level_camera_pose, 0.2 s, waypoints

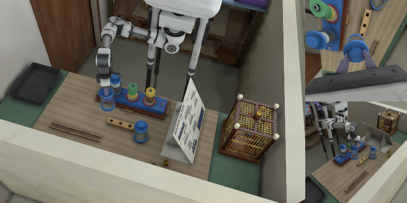R -178 1158 931, -1 100 -1, 17 -1 -99, 41. Base. Camera 1446, 5 80 60, 100 -7 0
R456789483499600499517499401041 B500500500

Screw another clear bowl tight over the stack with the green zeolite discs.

R466783488500600500531500405036
